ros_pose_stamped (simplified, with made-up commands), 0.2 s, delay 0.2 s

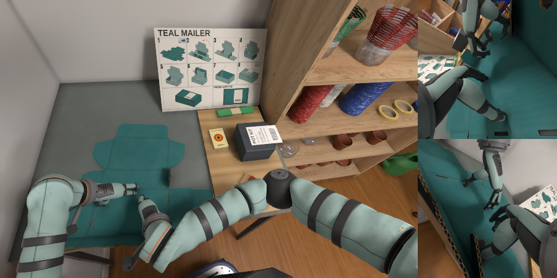R 411 105 23, 10 0 -99, 99 2 10, 30, tips 13 10 91, 13 69 91, 5 37 62. L 498 170 13, 14 -2 -99, 1 100 -2, 81, tips 13 9 103, 17 -84 106, 4 -89 106. Base. Camera 230 78 654, 47 -32 -82, -43 -90 11
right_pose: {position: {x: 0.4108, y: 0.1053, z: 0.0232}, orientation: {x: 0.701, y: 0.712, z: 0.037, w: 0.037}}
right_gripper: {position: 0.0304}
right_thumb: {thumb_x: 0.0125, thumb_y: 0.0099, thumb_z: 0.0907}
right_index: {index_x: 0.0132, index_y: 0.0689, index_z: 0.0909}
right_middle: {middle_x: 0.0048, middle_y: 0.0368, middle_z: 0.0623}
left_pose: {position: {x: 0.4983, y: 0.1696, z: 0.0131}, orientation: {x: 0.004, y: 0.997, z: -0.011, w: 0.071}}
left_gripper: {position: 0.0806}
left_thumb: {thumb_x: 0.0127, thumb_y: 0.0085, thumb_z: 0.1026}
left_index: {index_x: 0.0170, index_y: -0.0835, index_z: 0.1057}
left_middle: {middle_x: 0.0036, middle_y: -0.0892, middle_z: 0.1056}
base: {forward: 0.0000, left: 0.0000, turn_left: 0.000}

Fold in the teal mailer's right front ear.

right_pose: {position: {x: 0.4072, y: 0.0606, z: 0.0412}, orientation: {x: 0.700, y: 0.712, z: 0.041, w: 0.039}}
right_thumb: {thumb_x: 0.0139, thumb_y: 0.0097, thumb_z: 0.0907}
right_index: {index_x: 0.0124, index_y: 0.0690, index_z: 0.0906}
left_pose: {position: {x: 0.4983, y: 0.1706, z: 0.0048}, orientation: {x: 0.003, y: 0.998, z: -0.007, w: 0.069}}
left_gripper: {position: 0.0677}
left_thumb: {thumb_x: 0.0150, thumb_y: 0.0061, thumb_z: 0.1024}
left_index: {index_x: 0.0191, index_y: -0.0736, index_z: 0.1076}
left_middle: {middle_x: 0.0030, middle_y: -0.0894, middle_z: 0.1055}
